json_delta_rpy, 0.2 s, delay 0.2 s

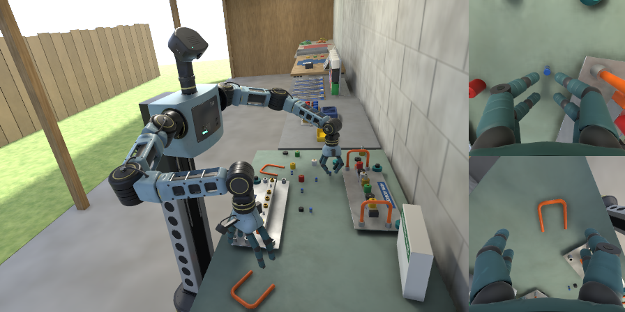R 459 -416 1031, 0 1 -100, -91 42 0, 112, tips 18 -65 131, 19 65 131, -19 65 131, -19 -65 131. L 554 335 884, -1 0 -100, 93 36 -1, 21, tips 19 19 131, 19 -19 131, -19 -19 131, -19 19 131. Base. Camera 754 -967 1607, -44 79 -43, 89 43 -12

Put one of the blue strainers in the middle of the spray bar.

{"left": {"position": {"x": -0.1, "y": 0.3, "z": -1.0}, "rotation": {"roll": -0.1, "pitch": -0.2, "yaw": 0.0}, "grip": 0.08, "thumb": {"thumb_x": 0.0, "thumb_y": -2.2, "thumb_z": 0.0}}}
